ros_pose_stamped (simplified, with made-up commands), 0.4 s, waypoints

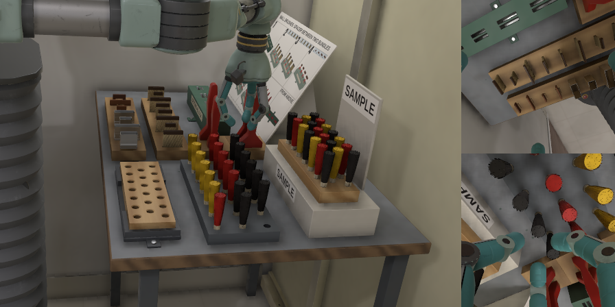R 615 -53 143, 0 0 -100, -42 91 0, 32, tips 0 -24 146, 20 12 146, -21 12 146. L 566 268 248, 0 0 -100, 0 -100 0, 142, tips 0 82 147, 71 -41 147, -71 -41 147. Base. Camera 188 -1100 557, 33 85 -40, 94 -32 10
right_pose: {position: {x: 0.6148, y: -0.0529, z: 0.1431}, orientation: {x: -0.214, y: 0.977, z: 0.001, w: 0.002}}
right_gripper: {position: 0.0316}
right_thumb: {thumb_x: 0.0000, thumb_y: -0.0242, thumb_z: 0.1465}
right_index: {index_x: 0.0203, index_y: 0.0119, index_z: 0.1462}
right_middle: {middle_x: -0.0205, middle_y: 0.0118, middle_z: 0.1463}
left_pose: {position: {x: 0.5657, y: 0.2683, z: 0.2481}, orientation: {x: 1.000, y: 0.000, z: -0.001, w: 0.001}}
left_gripper: {position: 0.1421}
left_thumb: {thumb_x: 0.0000, thumb_y: 0.0820, thumb_z: 0.1466}
left_index: {index_x: 0.0711, index_y: -0.0410, index_z: 0.1465}
left_middle: {middle_x: -0.0711, middle_y: -0.0410, middle_z: 0.1465}
base: {forward: 0.0000, left: 0.0000, turn_left: 0.000}

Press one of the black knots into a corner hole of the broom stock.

right_pose: {position: {x: 0.6151, y: -0.0510, z: 0.0997}, orientation: {x: -0.214, y: 0.977, z: 0.001, w: 0.002}}
right_gripper: {position: 0.0166}
right_thumb: {thumb_x: 0.0000, thumb_y: -0.0159, thumb_z: 0.1438}
right_index: {index_x: 0.0118, index_y: 0.0069, index_z: 0.1427}
right_middle: {middle_x: -0.0120, middle_y: 0.0068, middle_z: 0.1428}
left_pose: {position: {x: 0.5658, y: 0.2683, z: 0.2481}, orientation: {x: 1.000, y: 0.000, z: -0.001, w: 0.000}}
base: {forward: 0.0000, left: 0.0002, turn_left: 0.001}
